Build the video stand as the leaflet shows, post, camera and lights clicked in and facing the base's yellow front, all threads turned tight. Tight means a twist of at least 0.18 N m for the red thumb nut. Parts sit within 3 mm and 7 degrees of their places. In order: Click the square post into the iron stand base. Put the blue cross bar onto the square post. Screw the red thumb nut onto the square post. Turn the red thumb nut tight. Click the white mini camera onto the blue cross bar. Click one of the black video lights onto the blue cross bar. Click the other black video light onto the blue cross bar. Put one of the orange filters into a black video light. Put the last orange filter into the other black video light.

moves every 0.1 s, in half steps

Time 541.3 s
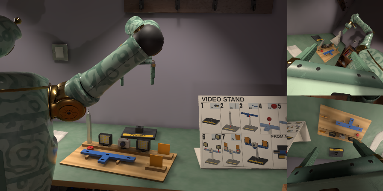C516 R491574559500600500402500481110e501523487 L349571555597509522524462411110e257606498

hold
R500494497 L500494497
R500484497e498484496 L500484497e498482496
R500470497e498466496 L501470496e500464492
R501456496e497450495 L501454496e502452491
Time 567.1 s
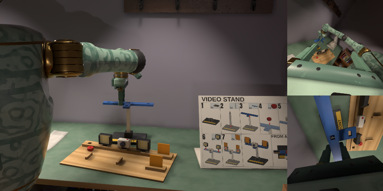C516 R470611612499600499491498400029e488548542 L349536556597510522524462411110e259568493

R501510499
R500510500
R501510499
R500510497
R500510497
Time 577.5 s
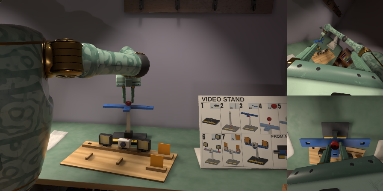C516 R479608611499600501600501505026e492551539 L349535555597509522524462411110e259567493

R500502500500608500500
R500502500500612500500
R501502499499612501500
R501502499499612501500
R501502499499610501500e503488500
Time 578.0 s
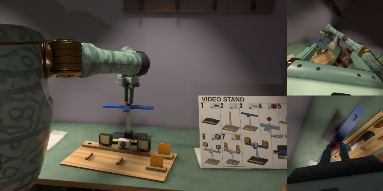C516 R478608611498600501566502425026e492549539 L349536555597509522524462411110e259567493

R501502499500612500500
R501502499497612500500
R501502499497610500500
R501502499497610500500
R503502497497612500500
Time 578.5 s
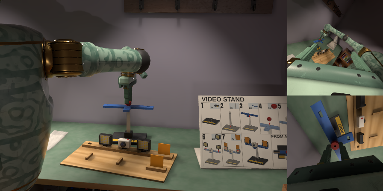C516 R478608611498600502472501404026e493547539 L349536556597509522524462411110e260567493

R503502497497612500500e500488503
R503502497497610500500
R503502497497610500500
R501502496499610501500
R501502496499612501500
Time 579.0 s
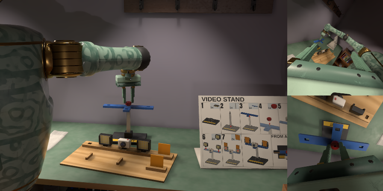C516 R478608611499600502402499482026e493545539 L349536556597509522524462411110e259568493

R501502496499612501500
R500502497497610503500e497488503
R500502497497610503500
R500502497499612501500
R500502497499610501500
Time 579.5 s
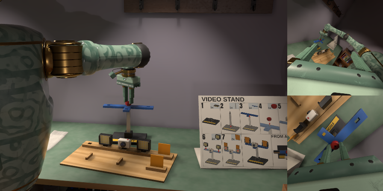C516 R479608611499600501432498574026e492542540 L349536555597509522524462411110e259567493

R500502497499610501500
R500502497499612501500
R499502499499612501500
R499502499499608501500e497486503
R499502499499602501500
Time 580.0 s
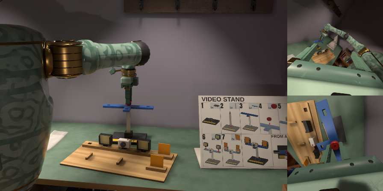C516 R479608611499600501526499597026e492540540 L349535555597509522524462411110e259567493

R499502499500588500500
R499502499500552500500
R500502500500520500500
hold
hold
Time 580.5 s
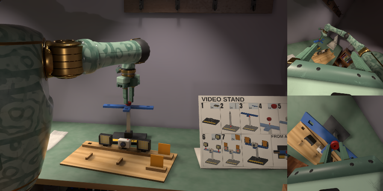C516 R479609611499600501563500577026e492538540 L349535555597509522524462411110e259567493

R500500500500482500510
R500498500500462500509
R500498500500430500500
R499496499500406500500
R499498499500392500500
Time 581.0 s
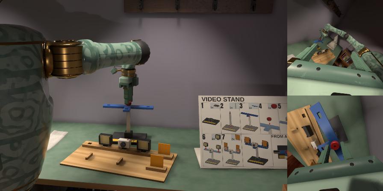C516 R478608611499600501523499597035e492540540 L349536556597510522524462411110e259567493

R499500499500390500500
R500500500501390501500
R501500499503390500500e503504500
R501498499501390499500
R499498499501390499500
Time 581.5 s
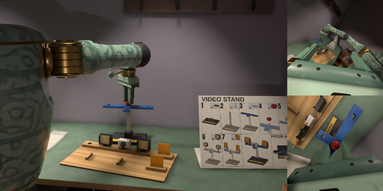C516 R479608611499600501438498578035e493542540 L349535556597510522524462411110e260567493

R499500499500390500500
R501500499500390500500
R501500499500392500500
R500498500500390500500
R499500499501390499500
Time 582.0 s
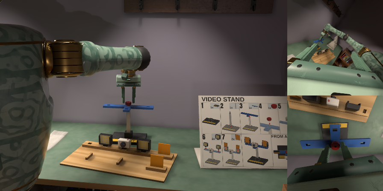C516 R479608611498600501402499480035e492545540 L349535555597510522524462411110e260567493

R500500500503390500500e503502497
R501500499500390500500
R500498500500390500500
R499500499501392499500
R499500499503392500500
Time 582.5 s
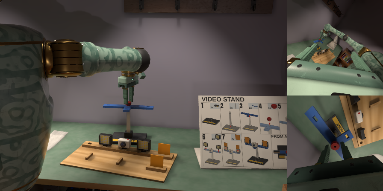C516 R478608611499600501463500407035e492547539 L349536556597510522524462411110e259567493

R501500499500390500500
R501498499500390500500
R499500499500390500500
R500500500503390500500
R500500500503390500500e501502499
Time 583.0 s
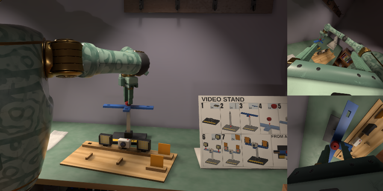C516 R478608611499600501558501419035e492550539 L349536556597510522524462411110e259567493

R501498499503390500500
R499498499500392500500
R500500500500390500500
R500500500500390500500
R501498499501392501500
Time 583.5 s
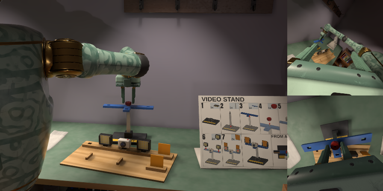C516 R478608611499600501600501505035e492551539 L349536556597510522524462411110e260567493

R500498497501400501500
R500500497503412500500
R500500500501446499500
R500500500500480500500
hold
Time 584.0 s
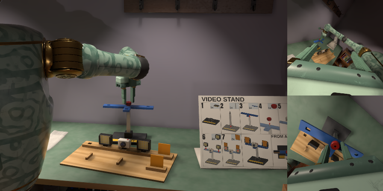C516 R479608611499600501579500562035e491553539 L349536556597510522524462411110e260567493

hold
R501498499500502500489
hold
R500500500500500500500
hold
R499500499500502500495
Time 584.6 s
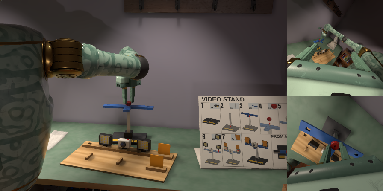C516 R479608611498600501579501561027e491553539 L349535555597509522524462411110e260567493

R499500499500516500500
R499500499500536500500e504490498
R499500499500566500500
R500500500500594500500
R500500500499608499500
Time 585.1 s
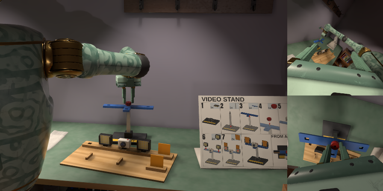C516 R478608611498600501598501521027e492551539 L349536555597510522524462411110e260567493

R501498499499610499500
R501498499500608500500
R500498500500610500500
R500498500497610500500
R501498499497610500500e500486503
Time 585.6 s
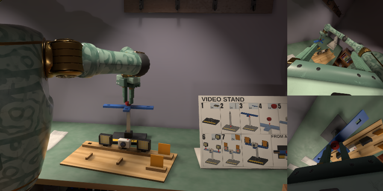C516 R478608611498600501571502429027e492550539 L349535555597509522524462411110e259567493

R501498499500610500500
R501498499500610500500
R501498499499610499500
R501498499497610500500
R501498499497610500500
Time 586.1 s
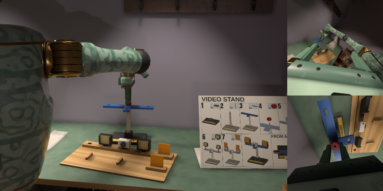C516 R478608611498600501479501402027e493547539 L349536556597509522524462411110e259568493

R501498499500610500500
R503498497499610499500
R503498497497610500500e499488501
R503498497499610501500
R500498497499610501500
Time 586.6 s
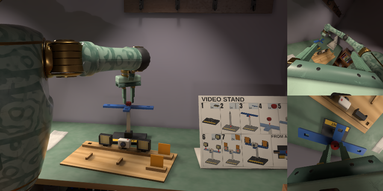C516 R478609611499600501410499456027e493545539 L349536556597509522524462411110e259567493

R500498497499610501500
R500498497499610501500
R500498497499610501500e500486503
R500498497499610501500
R500498497499610501500
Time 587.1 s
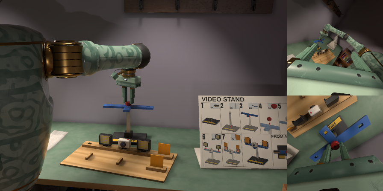C516 R479609611499600501420498559027e493543540 L349536556597510522524461411110e259568493

R500498497499610501500
R500498497499610501500
R500498497500610500500
R499498499500610500500
R499498499499610501500e496484504
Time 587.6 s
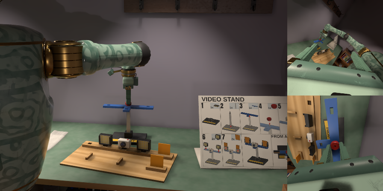C516 R479609611499600501506499600027e493541540 L349536556597510522524462411110e259568493

R499498499499602501500
R500498500499588501500
R500498500500554500500
hold
R500498500
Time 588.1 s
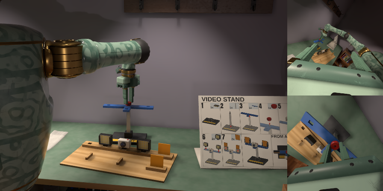C516 R479609611499600501563500578027e492539540 L349536555597509522524462411110e259567493

hold
R500498500500496500510
R500498500500484500508
R500498500500464500500
R500500497500434500500
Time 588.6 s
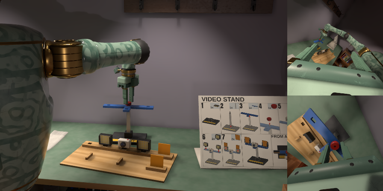C516 R478609611498600501547500588035e492539541 L349536556597510522524462411110e259567493

R500500497501406499500
R500500500501394499500
R500500500500390500500
R500500500500390500500
R501498499500390500500
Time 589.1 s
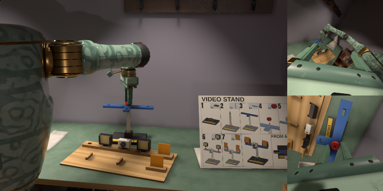C516 R478609611499600501455499589035e492542540 L349536556597510522524462411110e260567493

R500498497501390501500e503502500
R499498499501390501500
R499500499501390499500
R501500499501390499500
R501500499500392500500
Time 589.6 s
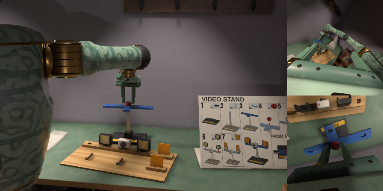C516 R478609611499600501402498519035e493544540 L349536556597510522524462411110e259568493

R501500499500392500500
R500500500501390499500
R500498500501390499500
R499500499500390500500e499500499
R499500499500390500500
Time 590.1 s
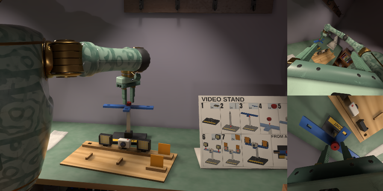C516 R478609611499600501437500422035e492546539 L349535555597510522524462411110e259567493

R500498500501390501500
R501500499501390501500
R501500499503390500500
R499500499501390499500
R499498499501390499500
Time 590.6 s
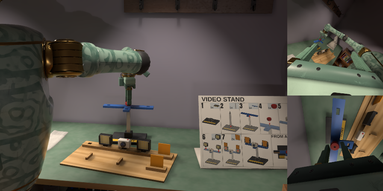C516 R478609611499600501532501405035e492548539 L349536555597510522524462411110e259567493

R499498499500390500500
R501500499501390501500
R501500499503390500500
R501500499503390500500e501502499
R500498500501390499500
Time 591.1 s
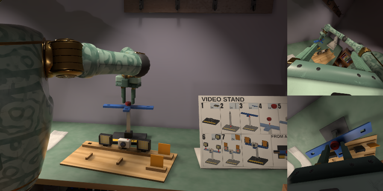C516 R479609611498600501597502476035e492550539 L349535555597510522524462411110e260567493

R500498500500392500500
R499500499500392500500
R500500500501398501500
R500500500501414501500
R501498499500448500500
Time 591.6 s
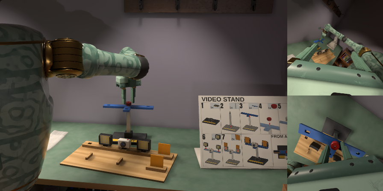C516 R479609611498600501581501558035e491552539 L349536555597510522524462411110e260567493

hold
hold
R499500499
R499500499501500501489
hold
hold
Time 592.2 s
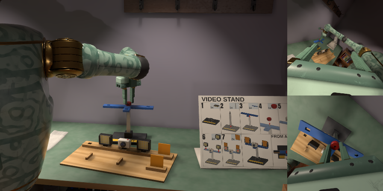C516 R479609611498600501579501561027e492553539 L349536556597510522524462411110e260567493

hold
R499498499500502500500
R499498499499516499496
R499498499499536499500
R499498499500566500500
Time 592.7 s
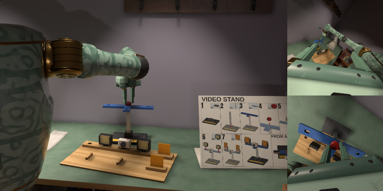C516 R479609611499600501586501551026e491552539 L349536556597510522524462411110e260567493

R499498499500594500500
R500498500500608500500e504486501
R500498500500610500500
R501498499500610500500
R501498499500610500500
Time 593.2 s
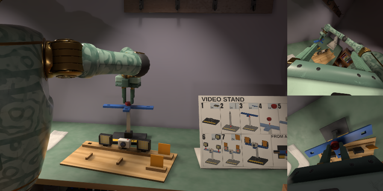C516 R478609611499600501593502462026e492550539 L349536556597509522524462411110e259568493

R501498499499610501500
R501498499497610500500
R501498499497610500500
R501498499499610499500
R501498499499610499500e500486503
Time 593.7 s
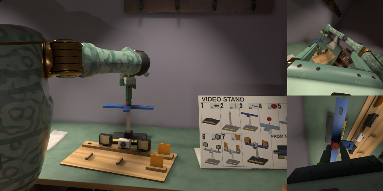C516 R478609611498600501518502402026e492549539 L349536556597509522524462411110e259567493

R501498499499610499500
R501498499497610500500
R501498499499610501500
R501498499500610500500
R503498497499610499500
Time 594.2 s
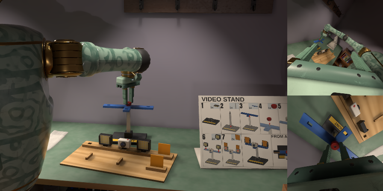C516 R478609611498600502427500432026e493546539 L349536556597509522524462411110e259567493

R503498497497608500500
R500498497499610501500e500486503
R500498497499610501500
R500498497499610501500
R500498497499610501500
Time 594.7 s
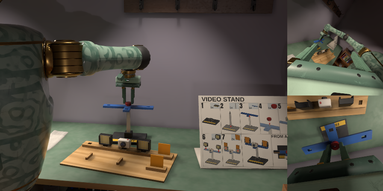C516 R478609611499600501403498523026e492544540 L349536556597510522524462411110e260567493

R500498497499610501500
R500498497499610501500
R500498497499610501500
R500498497499610501500e499484504
R500498497500610500500
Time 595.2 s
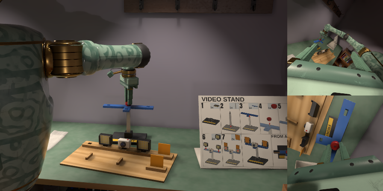C516 R479609611498600501467498595026e493542540 L349536556597510522524462411110e260567493

R499498499499610499500
R500498500497608500500
R500498500499600501500
R499498499500586500500
R500498500500554500500
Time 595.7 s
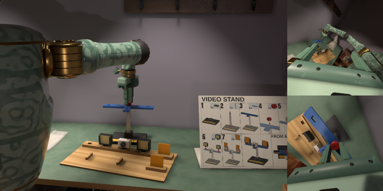C516 R479609611499600501549500587026e492539540 L349536555597509522524462411110e259567493

hold
hold
hold
R500496500500484500510
R500498500500464500508
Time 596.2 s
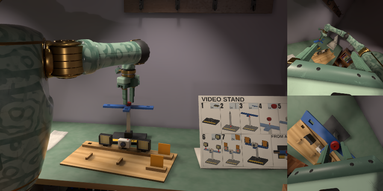C516 R479609611499600501556500583036e492539541 L349535556597510522524462411110e259567493

R500498497500432500500
R500500497503406500500
R501500499501394499500
R500500500500390500500e499504499
R500500500500390500500
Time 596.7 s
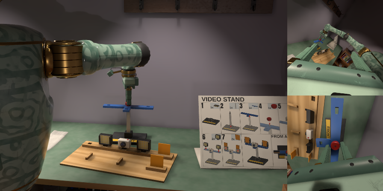C516 R479609611499600501473499596034e492541540 L349536556597510522524462411110e259567493

R499498499500390500500
R500500497500390500500
R501500499500392500500
R500500500503390500500
R499500499503390500500
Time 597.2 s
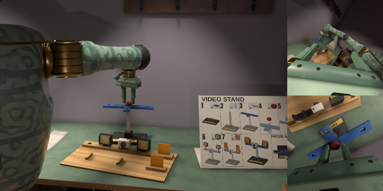C516 R478609611498600501405498530034e493544540 L349536556597510522524462411110e259567493

R499498499500390500500
R501498499500390500500e499502501
R500500500501390499500
R500500500501390499500
R501500499500390500500
